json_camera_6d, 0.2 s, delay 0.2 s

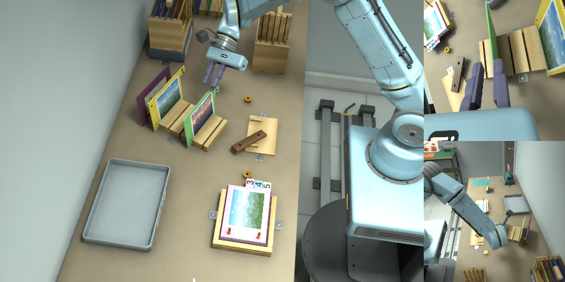R -9 -159 1301, -39 92 -5, -86 -34 39, 15. Camera 1859, 3 -62 -78
{"arm": {"position": [-0.009, -0.159, 1.301], "rotation": [-0.346, -0.197, -0.918, -0.856, -0.336, 0.394], "gripper": 0.015}}

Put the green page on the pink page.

{"arm": {"position": [-0.009, -0.152, 1.308], "rotation": [-0.348, -0.197, -0.917, -0.855, -0.335, 0.396], "gripper": 0.015}}
